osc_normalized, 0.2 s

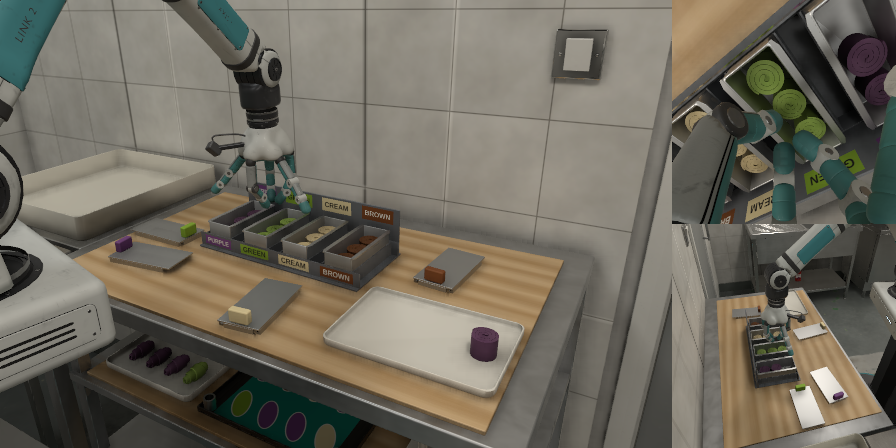R 604 175 120, 5 1 -100, 98 21 5, 15, tips 0 -16 147, 112 -37 130, 9 12 147, -9 13 147, -112 -37 129. Base. Camera -31 -641 492, 65 65 -39, 70 -71 -2

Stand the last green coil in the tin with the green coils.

[0.009, 0.005, -0.047, 0.020, -0.031, -0.127, 0.81, 0.000, 0.000, 0.000, 0.000, 0.000, 0.000, 0.000, 0.000, 0.000, 0.000, 0.000, 0.000, 0.000, 0.000, 0.000, 0.000, 0.000, 0.000]
